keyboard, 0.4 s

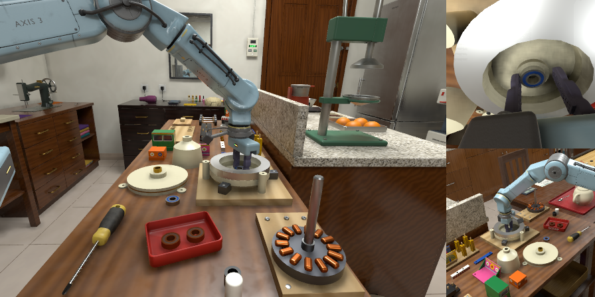R 48 257 643, -1 100 0, 45 1 -89, 44. Base. Camera 312, 1 31 95, 100 -2 0

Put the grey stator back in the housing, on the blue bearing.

> d4 r32 s13 k1 x3
